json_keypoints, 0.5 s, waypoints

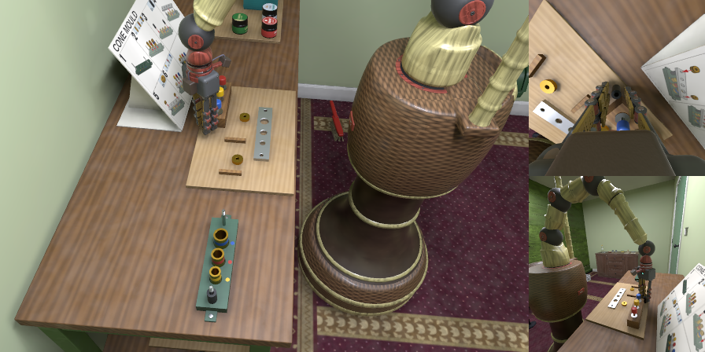R 627 40 50, 0 0 -100, 73 -69 0, 31. Base. Camera 487 881 835, -3 -64 -77, -100 -1 5
{"arm": {"points": [626.9, 40.3, 169.8, 608.3, 57.7, 49.8, 645.5, 22.6, 49.8]}, "base": [0.0, 0.0, 0.000]}

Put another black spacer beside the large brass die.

{"arm": {"points": [626.1, 41.9, 175.8, 616.0, 52.5, 55.7, 637.8, 31.9, 55.9]}}
